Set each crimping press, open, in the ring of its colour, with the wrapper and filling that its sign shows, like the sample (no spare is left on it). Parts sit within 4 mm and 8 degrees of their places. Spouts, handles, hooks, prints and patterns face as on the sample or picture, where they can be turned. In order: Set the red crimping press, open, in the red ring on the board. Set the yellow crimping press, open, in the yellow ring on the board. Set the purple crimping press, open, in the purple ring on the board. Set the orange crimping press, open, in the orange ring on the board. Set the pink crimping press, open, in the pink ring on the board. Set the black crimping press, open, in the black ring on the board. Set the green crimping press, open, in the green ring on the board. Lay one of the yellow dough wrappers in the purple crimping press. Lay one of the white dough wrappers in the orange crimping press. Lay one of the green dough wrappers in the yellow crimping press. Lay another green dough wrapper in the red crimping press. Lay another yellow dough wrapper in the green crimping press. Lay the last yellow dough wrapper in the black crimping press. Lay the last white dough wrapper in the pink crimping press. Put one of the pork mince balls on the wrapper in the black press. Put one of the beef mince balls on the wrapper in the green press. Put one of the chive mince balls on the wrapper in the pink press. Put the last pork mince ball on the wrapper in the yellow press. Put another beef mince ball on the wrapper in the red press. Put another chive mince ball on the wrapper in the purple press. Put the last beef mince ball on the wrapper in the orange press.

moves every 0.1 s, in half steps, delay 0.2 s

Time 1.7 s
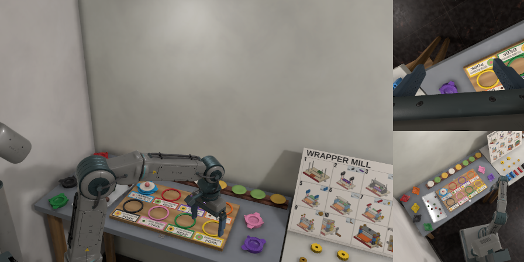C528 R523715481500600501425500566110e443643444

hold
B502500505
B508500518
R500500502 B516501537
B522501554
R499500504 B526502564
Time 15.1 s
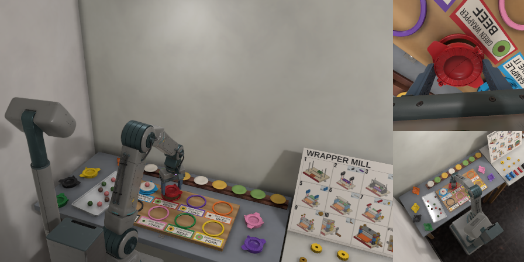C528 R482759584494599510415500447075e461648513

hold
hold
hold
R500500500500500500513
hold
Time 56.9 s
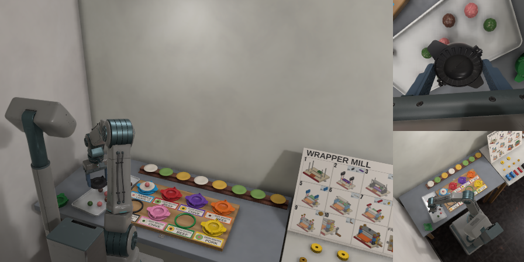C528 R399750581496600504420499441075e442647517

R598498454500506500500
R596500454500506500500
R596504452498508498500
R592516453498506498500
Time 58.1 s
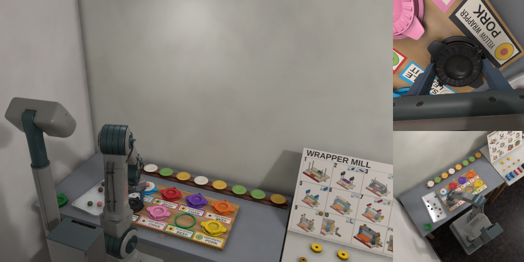C528 R441762561496600505415499448075e445642495

hold
R500498500500500500513
hold
R500500500
hold
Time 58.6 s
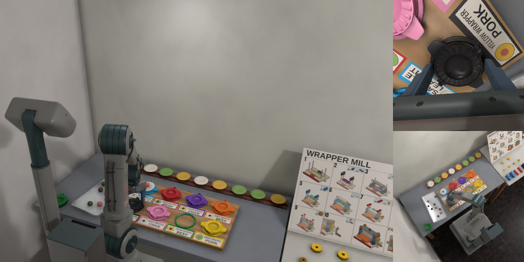C528 R441762561496600505415499448088e445642495

R500492500
R500474500
R484456501
R456446503
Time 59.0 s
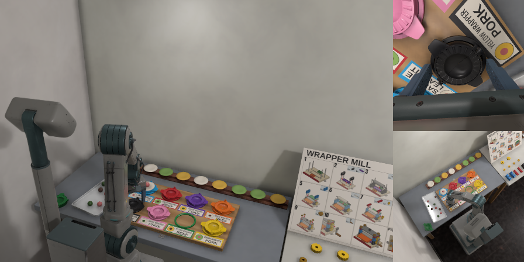C528 R441762561496600505415499448088e445642495

R428452506500498498500
R408470507498494498500
R398488506498492498500
R394498507498492500500
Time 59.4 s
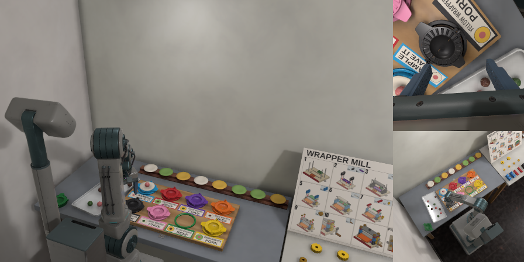C528 R430751562497600505415500447088e441641488

R394500507498492500500
R394500509498492500500
R394500509500492500500
R394500507500492498500
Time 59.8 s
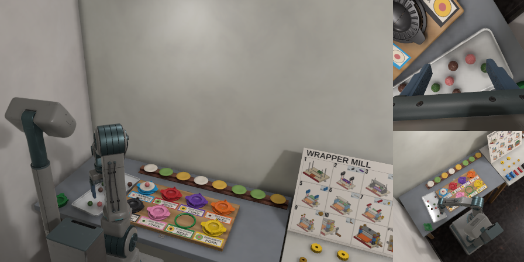C528 R407750563498600503419500442088e441642495

R394500507498492498500
R394500509498492500500
R394500509498492500500e473528573
R394502507500492500500e465532573
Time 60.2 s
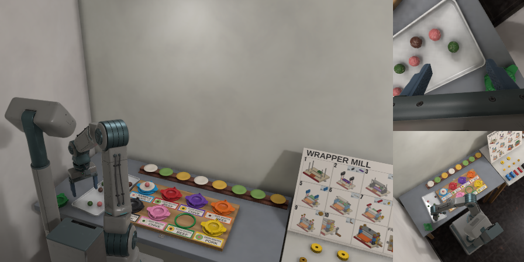C528 R387750564499600502422500438088e439645509

R398510508500494500500
R404522506500494500500
R426532504
R458538503500498500500
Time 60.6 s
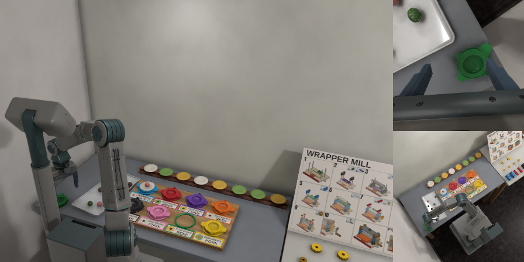C528 R361751566499600500426500433088e431652524

R486528502
R498514500
hold
hold
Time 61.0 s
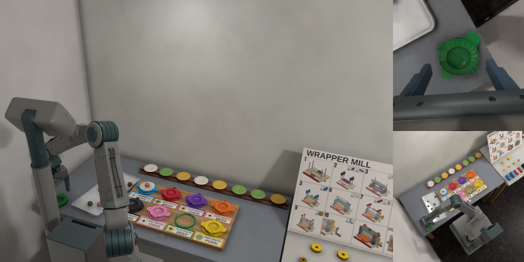C528 R353758567500600500427500432088e423658532

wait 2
R500510500
R500522500
R500532500
R500536500500498500500
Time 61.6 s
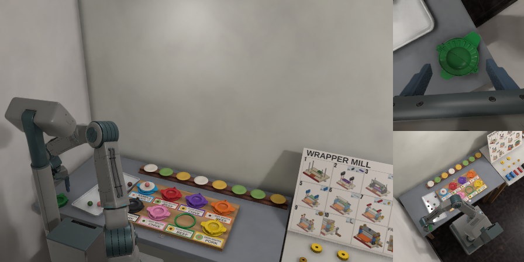C528 R353759566500600500427500432088e423658532

R500530500
R500520500
R500510500
hold
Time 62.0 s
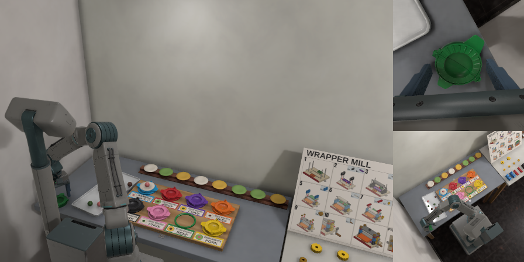C528 R353765566500600500427500431088e421660535

hold
R502498498500500500484
hold
R500500500
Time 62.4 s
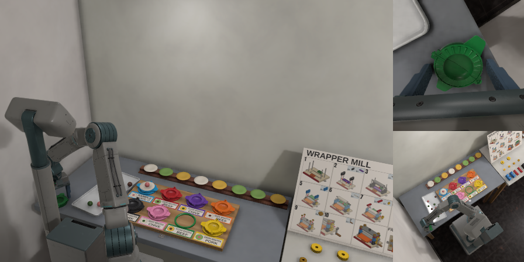C528 R353767567500600500427500431088e421661536

hold
hold
R500500500500500500496
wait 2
R502480500
R506458499
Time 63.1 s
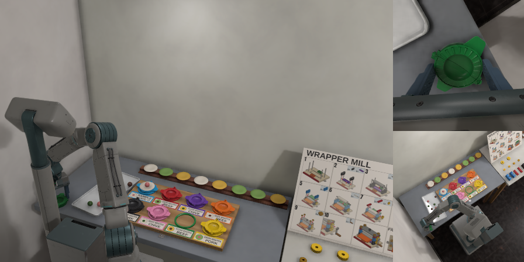C528 R353767566500600500427500431075e421661536

R522434496500504500500
R543424491500510500500
R573438486500518500500
R596464482500528500500
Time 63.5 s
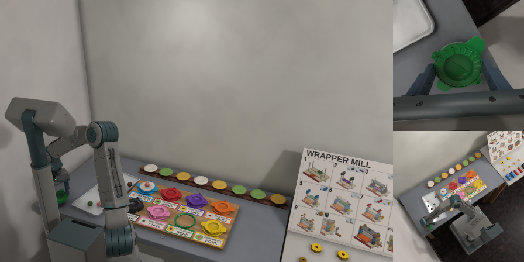C528 R355759566500600500426500432075e424657532

R598484482498534500500
R594494483498536500500
R590500483500538498500
R590502483500540498500
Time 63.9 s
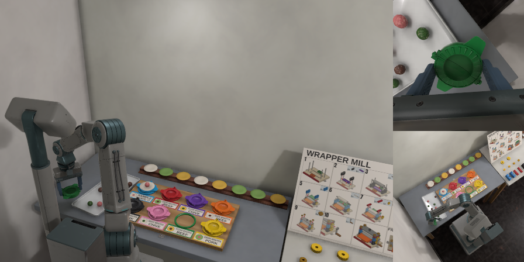C528 R370750564499600501417500444075e434648516

R590500483500538498500
R590500483500538500500
R590500483500538500500
R590500483500538500500
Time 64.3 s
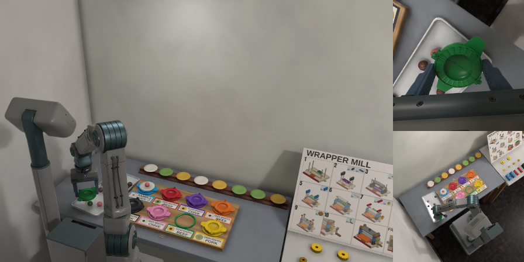C528 R390750560499600500405500470075e439643502

R589498484500538498500
R590498483500538498500
R590500483500538500500
R590500483500538500500
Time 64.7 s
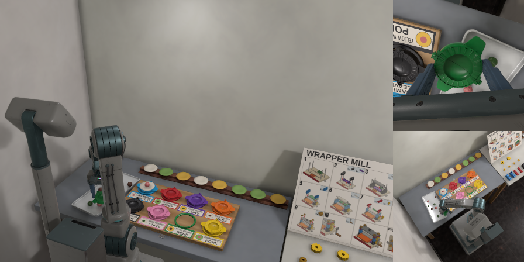C528 R412750556499600501400499502075e440641489

R590500483500538498500
R589500486500538498500
R589500484498538500500
R590500483500540500500
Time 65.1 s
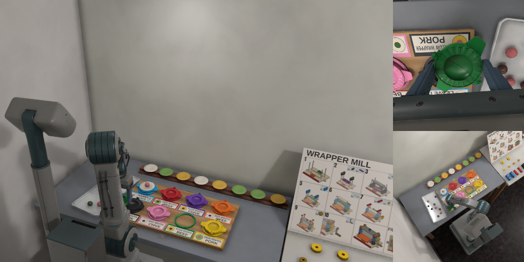C528 R429750553499600501404499526075e439641480

R590500483500540498500
R589500486500538498500
R589500486500538498500
R591500485500538498500
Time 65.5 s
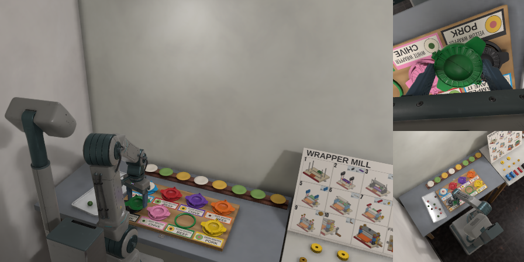C528 R451750549499600501417499556075e439641478

R590498483500538500500
R590500483500538500500
R594500483500538498500
R599502484500536498500
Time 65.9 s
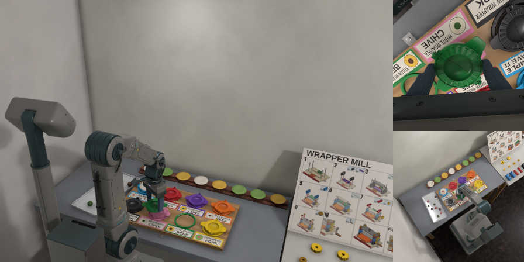C528 R470750546499600501436499577075e441641480

R600508482500528500500
R596516482500520500500
R571524486500512498500
R539528494
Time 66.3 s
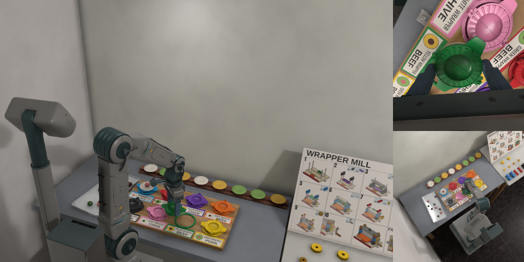C528 R491751543499600501458499591075e447641486

R516518499
hold
R498500500500500500500
hold
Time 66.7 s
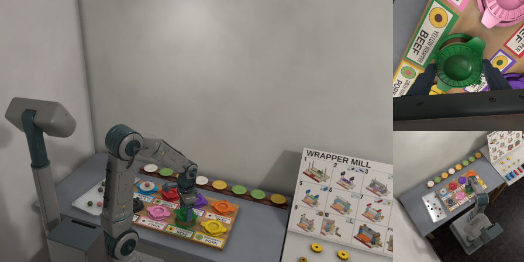C528 R502756541500600501463499593075e453642492

hold
R500500500
R500508500
R500524500500498500500
R500532500
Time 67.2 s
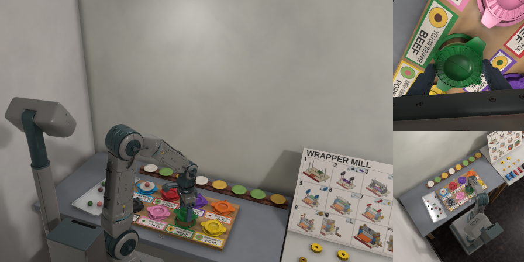C528 R502756541500600501463499593075e453642492

R500528500
R500518500
hold
hold
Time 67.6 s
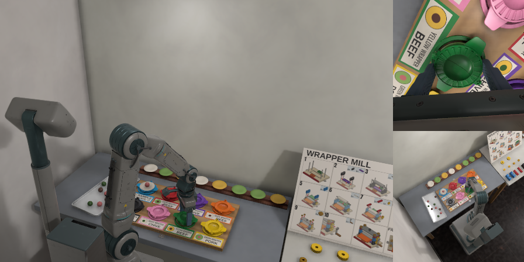C528 R502761541500600501462500593075e456643495

hold
R500500500500500500513
hold
hold
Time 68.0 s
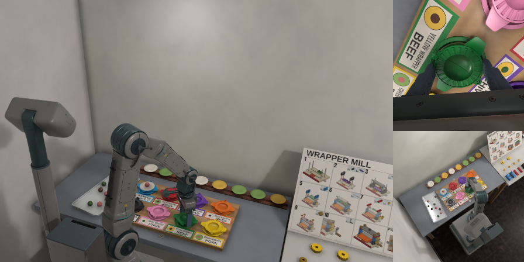C528 R502762541500600501462500593075e456643495

hold
R500490500
R500474500
R508458513500500500493
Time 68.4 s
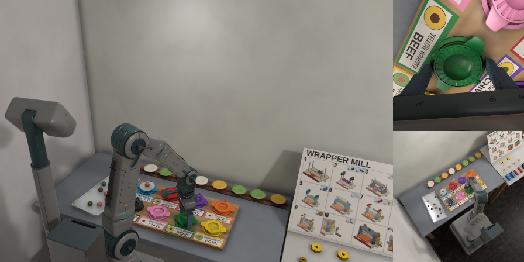C528 R502762541500600501462500593088e456643496

R520446535
R536452561
R547470577
R553488587
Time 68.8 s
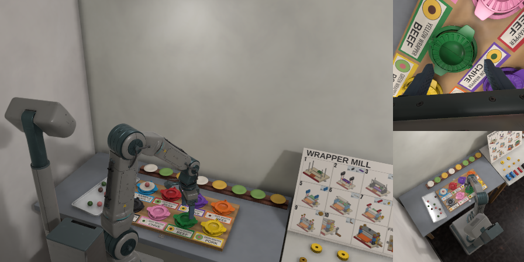C528 R504752546500600501462499593081e454642494

R553498591e557524562
R553500591
R555500590
R554502593
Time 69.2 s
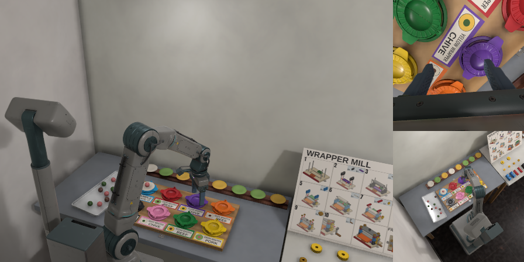C528 R515750565500600500462500593081e464646505

R553502591
R553500591
R553500591502502498500
R553506589
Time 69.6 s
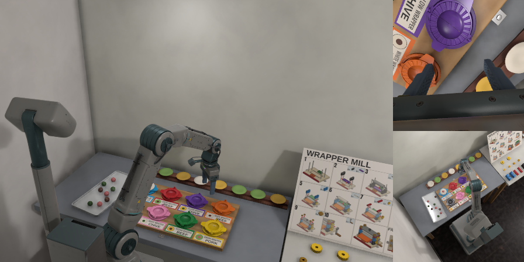C528 R525750582500600500462500593081e475654520

R550512583
R539520567500500500500
R525524543
R513520520
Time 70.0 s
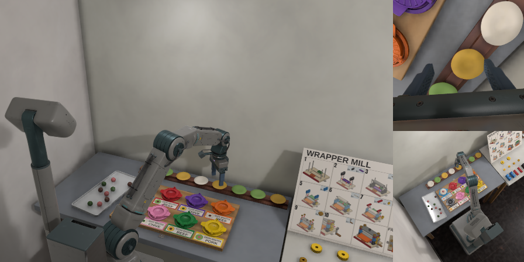C528 R536751601500600500463500593081e485667534

R505510507
hold
hold
hold
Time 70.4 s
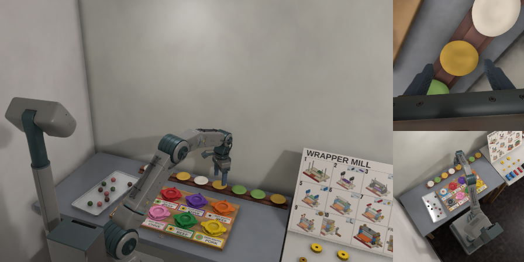C528 R540755607500600500463500593081e488674539

R500510500
R502520502
R502530502
R500532500
R500528500
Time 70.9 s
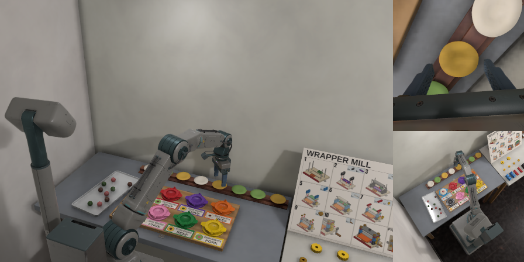C528 R540757607501600500463500593081e489674539

R500518500
R500508500
hold
hold
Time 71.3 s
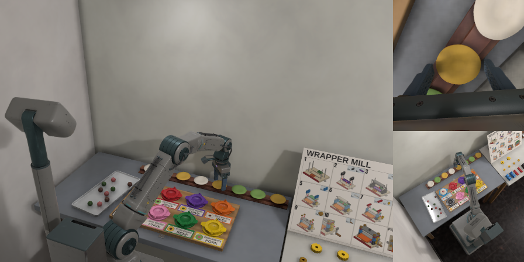C528 R540763607500600500463500593081e489676541

R500500500500500500489
hold
hold
hold
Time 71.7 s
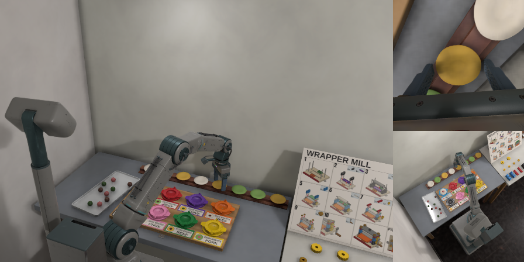C528 R540763607501600500463500593072e489676541

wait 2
R500482500
R497464496
R482446479
R465440459
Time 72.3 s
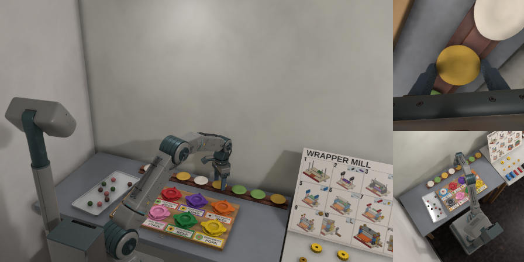C528 R540762607500600500463500593071e489676540

R448452440
R437474425
R432492420
R430498418
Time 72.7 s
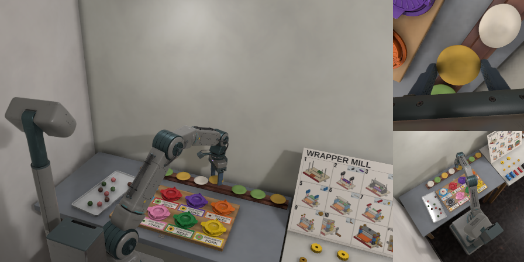C528 R533751599501600501463500593071e483665532

R432510420
R437520425
R455534447
R475542472
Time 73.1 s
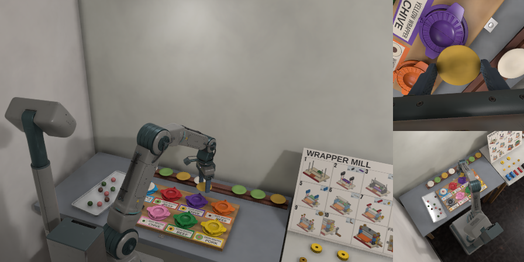C528 R519751582501600501463500593071e471653519

R490538489
R498526498
R500512500
hold
